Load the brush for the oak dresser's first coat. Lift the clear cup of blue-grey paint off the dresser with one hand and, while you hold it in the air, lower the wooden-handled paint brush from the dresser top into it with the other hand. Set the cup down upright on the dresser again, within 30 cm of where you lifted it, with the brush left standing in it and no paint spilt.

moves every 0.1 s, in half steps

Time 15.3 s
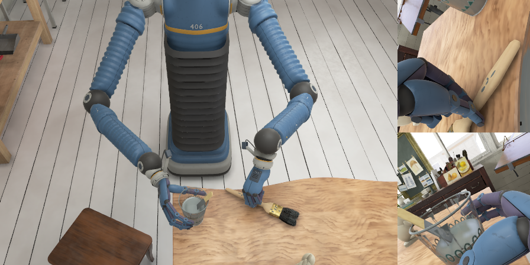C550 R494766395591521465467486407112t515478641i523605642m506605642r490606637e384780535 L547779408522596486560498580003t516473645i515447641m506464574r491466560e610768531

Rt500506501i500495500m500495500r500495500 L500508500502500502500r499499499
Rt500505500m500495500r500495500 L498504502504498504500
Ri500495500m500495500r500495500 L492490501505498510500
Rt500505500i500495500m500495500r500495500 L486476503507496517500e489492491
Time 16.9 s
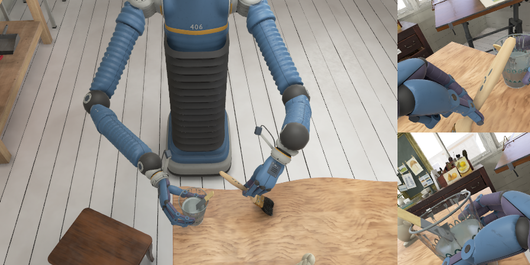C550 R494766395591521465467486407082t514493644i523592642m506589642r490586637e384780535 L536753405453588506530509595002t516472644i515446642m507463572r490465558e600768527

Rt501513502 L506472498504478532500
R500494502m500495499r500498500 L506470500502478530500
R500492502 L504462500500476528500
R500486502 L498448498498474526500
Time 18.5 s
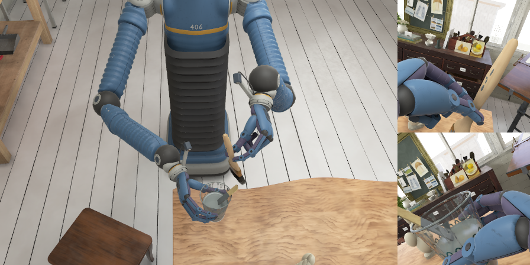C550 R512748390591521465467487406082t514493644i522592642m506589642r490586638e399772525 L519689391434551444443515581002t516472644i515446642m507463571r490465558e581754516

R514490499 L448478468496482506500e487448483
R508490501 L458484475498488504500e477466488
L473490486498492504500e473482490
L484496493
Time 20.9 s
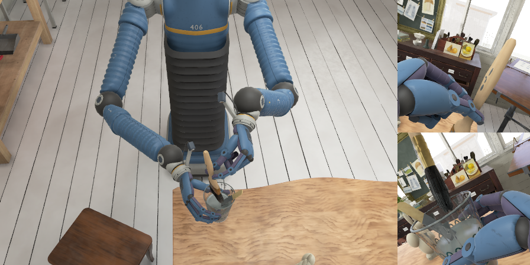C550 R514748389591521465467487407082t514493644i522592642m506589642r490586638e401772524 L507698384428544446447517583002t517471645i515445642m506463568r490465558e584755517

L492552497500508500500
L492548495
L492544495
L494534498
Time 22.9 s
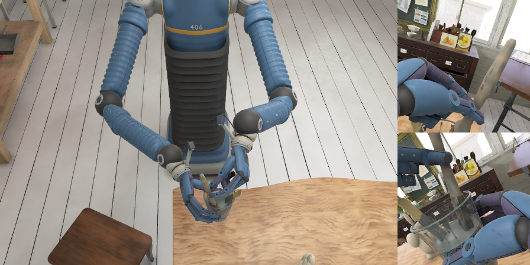C550 R514748389591521465467487407082t514493644i522592642m506589642r490586638e401772524 L506719383427546450452517586002t517471645i515445642m506463568r490465558e586765521

L502508504502500498500
L500508504502500498500
L500506502
L500508502500500498500
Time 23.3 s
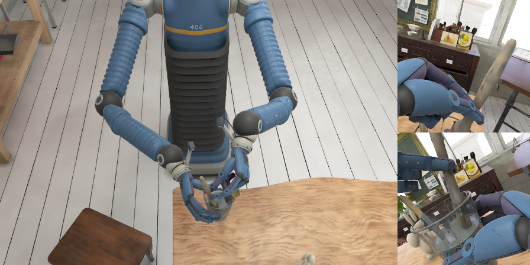C550 R514748389591521465467487407082t514493644i522592642m506589642r490586638e401772524 L506722383427547450452517586002t517471645i515445642m506463568r490465558e586766521

L500508504502500496500
L500506504
hold
hold
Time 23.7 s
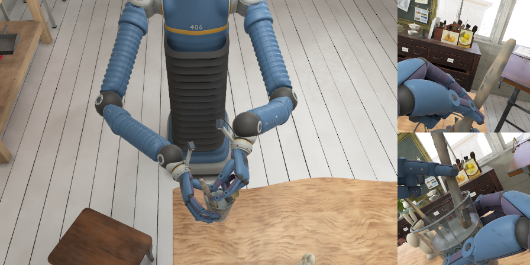C550 R514748389591521465467487407082t514493644i522592642m505589642r490586638e401772524 L506724383428549451452517586002t517471645i515445642m506463568r490465558e586766521

hold
hold
hold
hold
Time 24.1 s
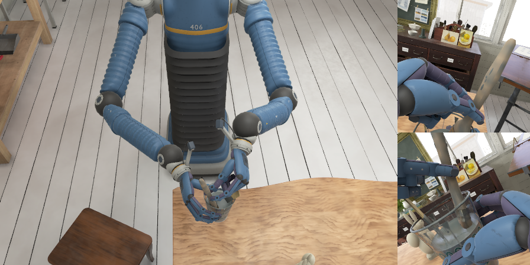C550 R514748389591521465467487407082t514493644i522592642m505589642r490586638e401772524 L506724383428549451452517586002t517471645i515445642m506463568r490465558e586766521

hold
Lt501475497i504525488
Lt500494500i501506498m500500499
Lt500501500i501500500m500500499
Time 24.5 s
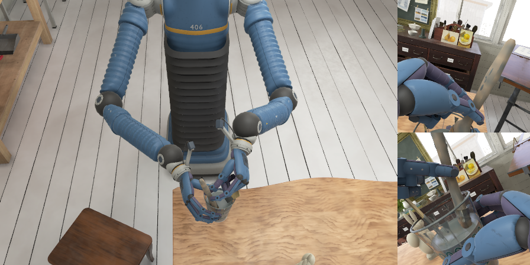C550 R514748389591521465467487407082t514493644i522592642m505589642r490586638e401772524 L506724383428549451452517586002t517471645i514445642m506463568r490465558e586766521

Li501499500m500500499
Lt500501500m500500499
Li500500499
Lt499503500i500497499
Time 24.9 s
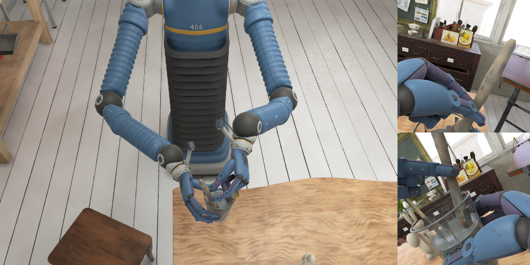C550 R514748389591521465467487407082t514493644i522592642m505589642r490586638e401772524 L506724383428549451452517586006t517474645i515443643m506463568r490465558e586766521

Lt498508500i500492499m500500502r501503504
Lt498510500i500492500m501504506r501504506
Lt498506500i500496500m501503506r501503511
Lt498502500m501500504
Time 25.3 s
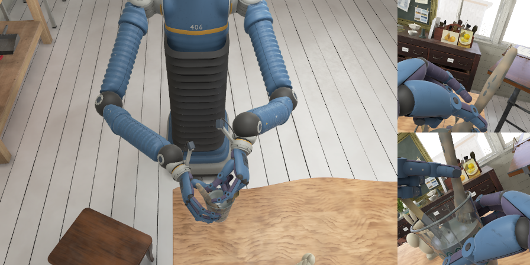C550 R514748389591521465467487407082t514493644i522592642m505589642r489586638e401772524 L506724383428549451452517586016t517481645i515435642m506466571r491468563e586766521

Li500501500m500500503r500500506
Lt498503499i500497500
L500492502t498507499i500493500m500500503
L502486504t499509499i500491500
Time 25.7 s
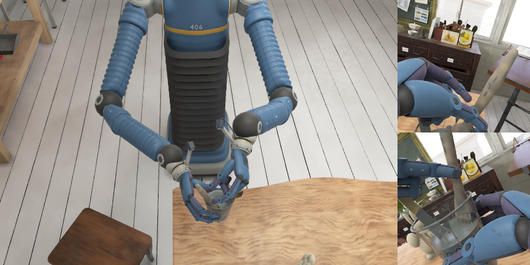C550 R514748389591521465467487407082t514493644i522592642m505589642r489586638e401772524 L506724383428549451452517586020t516484644i515432642m506466573r491468570e586766521

L507476509
L517468515m500500503
L532466526t499502500
L550468535m500500503
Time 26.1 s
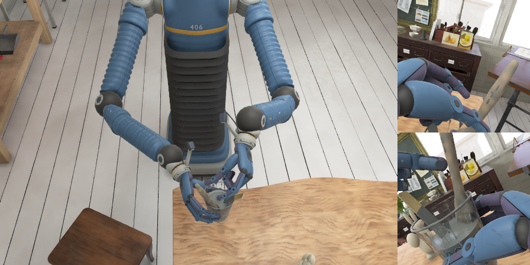C550 R514748389591521465467487407082t514493644i522592642m505589642r489586638e401772524 L510719385428549451452517586030t516490644i515426642m506466575r491468570e589765522

L563472544
L573476551m501500503e564508524
L576478555
L571480551m500500503
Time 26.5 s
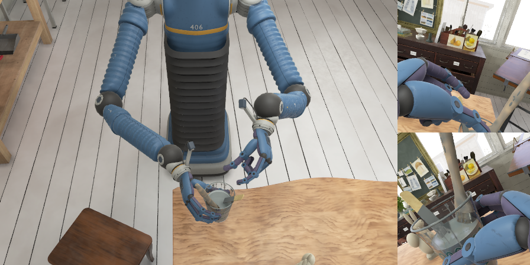C550 R514748389591521465467487407082t514493644i522592642m505589642r489586638e401772524 L525714395428549450452517586030t516491644i515426642m507466577r491468570e603767527

L548486537
L525492522
Lm500500502
hold
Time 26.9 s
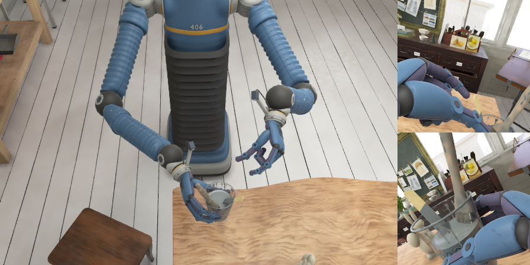C550 R514748389591521465467487407082t514493644i522592642m505589642r489586638e401772524 L532713400428549451452517586031t516491644i515426642m506465579r491468570e609768530

hold
R498494504
hold
L498494504
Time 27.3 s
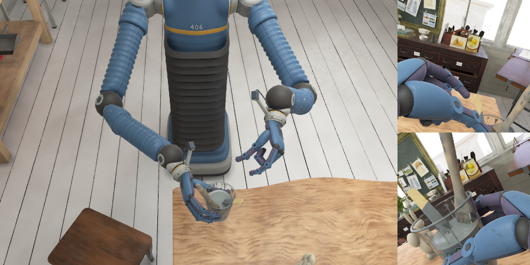C550 R515748389591521465467487407082t514493644i522592642m505589642r489586638e401772524 L532713400428549451452517586031t516491644i515426642m506465579r491468570e609768530

hold
L496494502
hold
hold
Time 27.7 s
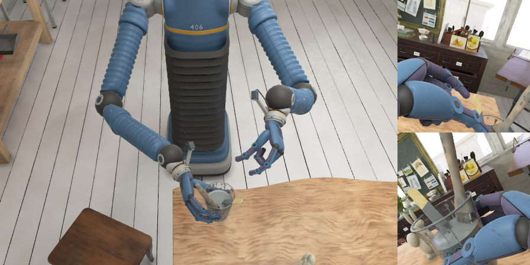C550 R514748389591521465467487407082t514493644i522592642m505589642r489586638e401772524 L532713400428549451452517586031t516491644i515426642m506465579r491468570e608768530

hold
R498496504
R494498506
R481502509
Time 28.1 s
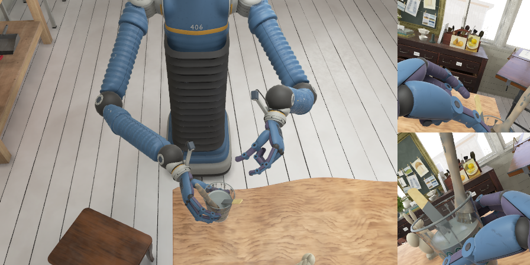C550 R514748389591521465467487407082t514493644i522592642m505589642r489586638e401772524 L532713400428549451452517586031t516491644i515426642m506465579r491468570e608768530

R469506512
R455512515
R443518518
R438524522
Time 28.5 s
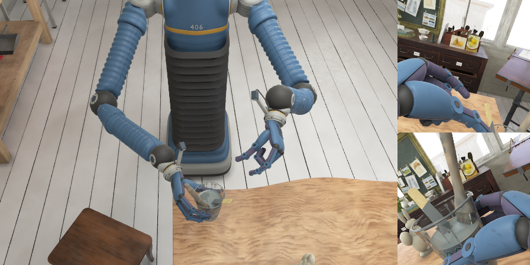C550 R507751391591521465467487407082t514493644i522592642m505589642r489586638e393774528 L532713400428549451452517586031t516491644i515426642m506465579r491468570e608768530

R441530520
R455532517e463504520
R469532512e475504514
R481530509e489508509
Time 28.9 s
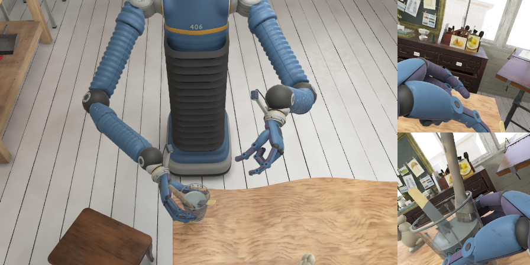C550 R496758395591521465467487407082t514493644i522592642m505589642r489586638e384777533 L532713400428549451452517586031t516491644i515426642m506465579r491468570e609768530

R492528505e500510506
R498522504e504506502
R500516504
R500508504
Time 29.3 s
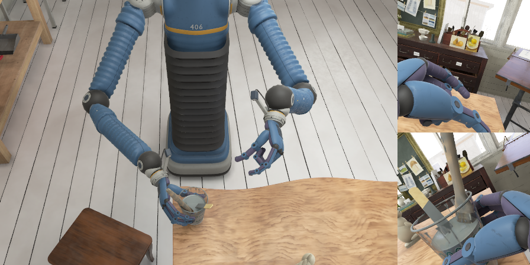C550 R494765395591521465467487407082t514493644i522592642m505589642r489586638e384779535 L532713400428549451452517586031t516491644i515426642m506465579r491468570e608768530

R500502502
hold
hold
hold
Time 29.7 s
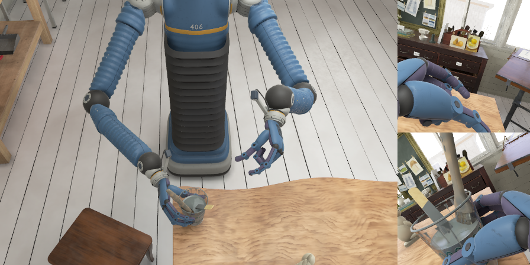C550 R494766395591521465467487407082t514493644i522592642m505589642r490586638e384780535 L532713400428549451452517586031t516491644i515426642m506465579r491468570e608768530

hold
hold
R498498502
R498500502
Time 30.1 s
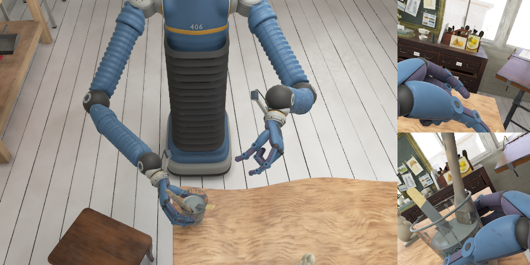C550 R494766395591521465467486407082t515493644i522592642m506589642r490586638e384780535 L532713400428549451452517586031t516491644i515426642m506465579r491468570e608768530

hold
hold
R500496502
hold
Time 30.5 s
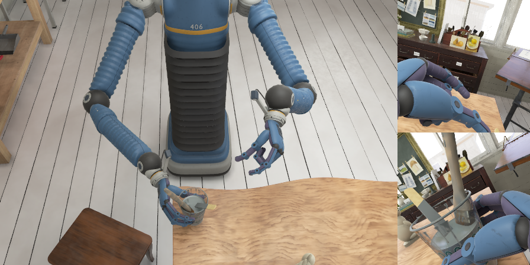C550 R494766395591521465467486407082t515493644i523592642m506589642r490586638e384780535 L532713400428549451452517586031t516491644i515426642m506465579r491468570e608768530

hold
hold
hold
Rt500509502i500494500m500497499r500501500
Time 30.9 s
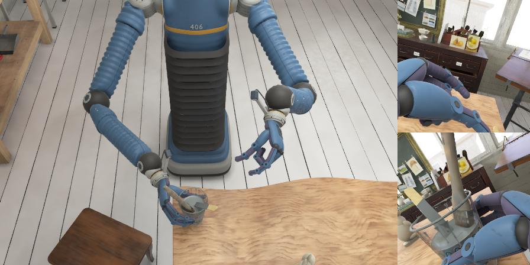C550 R494766395591521465467486407082t515493644i523592642m506589642r490586638e384780535 L532713400428549451452517586031t516491644i515426642m506465579r491468570e608768530

Rt500500501i500501500m500503500r500507500
Rt500493499i500506500m500509500r500511500
Rt500494499i500508500m500510500r500513500
Rt500490496m500508500
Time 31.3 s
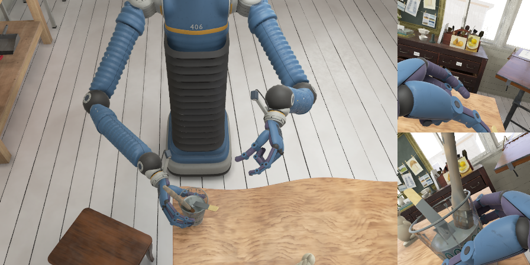C550 R494766395591521465467486407093t515488643i523597642m506597642r490596638e384780535 L532713400428549451452517586031t516491644i515426642m506465579r491468570e608768530

hold
Rt500496499m500501500
hold
hold
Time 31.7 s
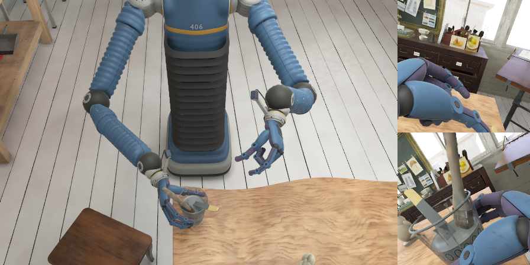C550 R494766395591521465467487407102t515483642i523600642m506600642r490600638e384780535 L532713400428549451452517586031t516491644i515426642m506465579r491468570e608768530

Rt500500499
hold
Rt500499500i500501500m500502500r500502500
R498498504t500495499i500505500m500505500r500505500
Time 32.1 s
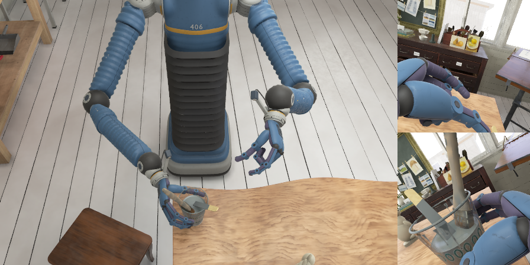C550 R494766395591521465467487407102t515483641i523600642m506600642r490601638e384780535 L532713400428549451452517586031t516491644i515426642m506465579r491468570e608768530

R496498504t500492498i500508500m500508500r500509500
R489498507t500492497i500509500m500509500r500509500
R479498511
R465496516
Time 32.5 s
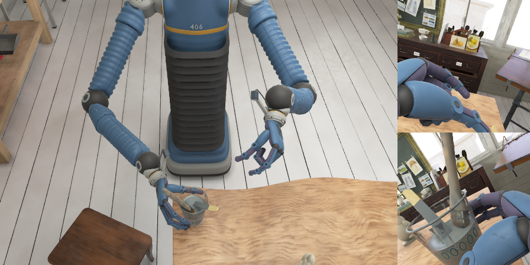C550 R492767396591521465467487407116t515474639i523610642m506610642r489611638e382780536 L532713400428549451452517586031t516491644i515426642m506465579r491468570e608768530

R452492521
R438488528
R424484531
R417472534
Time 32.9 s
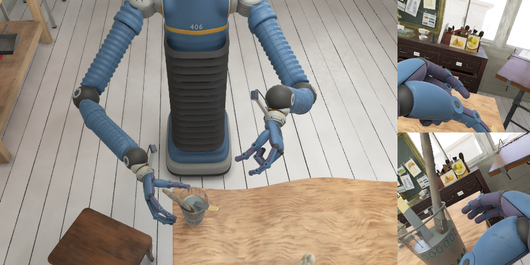C550 R479765401591521465467486407116t515473638i523611642m506611642r489611638e370778542 L532713400428549451452517586031t516491644i515426642m506465579r491468570e608768530

R417458534
R424452531
R436454528
R456466521
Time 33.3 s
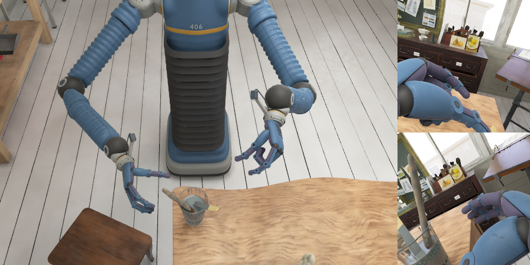C550 R463757407591521465467487407116t515473638i523611642m506611642r489611638e354770548 L531712400428549451452517586031t516491644i515426642m506465579r491468570e608768530

R475478512
R492488505
hold
hold
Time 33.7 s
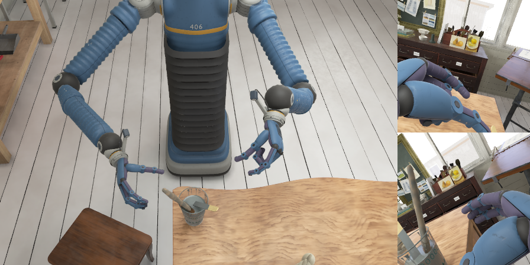C550 R459754409591521465467487407116t515473638i523611642m506611642r489611638e351767550 L531713400428549451452517586031t516491644i515426642m506465579r491468570e608768530

R502496504
hold
hold
R504496502
hold
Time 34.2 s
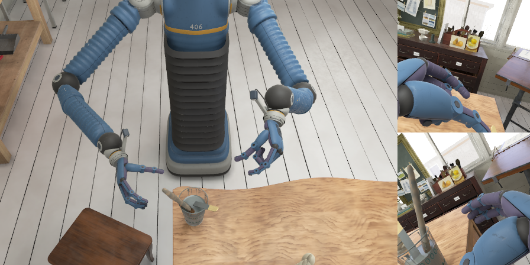C550 R459754409591521465467487407116t515473638i523611642m506611642r489611638e351767550 L531713400428549451452517586031t516491644i515426642m506465579r491468570e608768530

R504494502
hold
hold
hold
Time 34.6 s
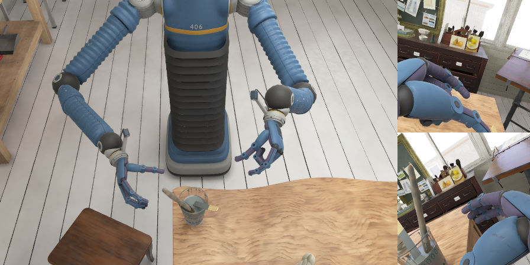C550 R459754409591521465467487407116t515473638i523611642m506611642r489611638e351767550 L531713400428549451452517586031t516491644i515426642m506465579r491468570e608768530

hold
hold
hold
hold
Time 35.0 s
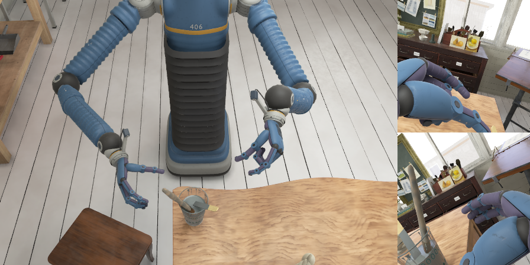C550 R459754409591521465467487407116t515473638i523611642m506611642r489611638e351767550 L531713400428549451452517586031t516491644i515426642m506465579r491468570e608768530

hold
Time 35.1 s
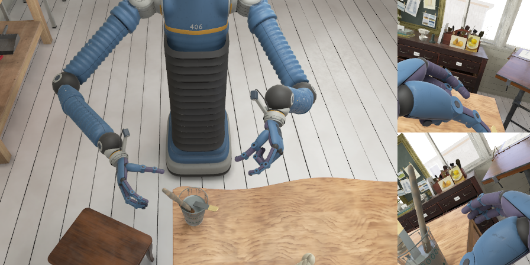C550 R459754409591521465467487407116t515473638i523611642m506611642r489611638e351767550 L531713400428549451452517586031t516491644i515426642m506465579r491468570e608768530

hold
hold
hold
hold
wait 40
done
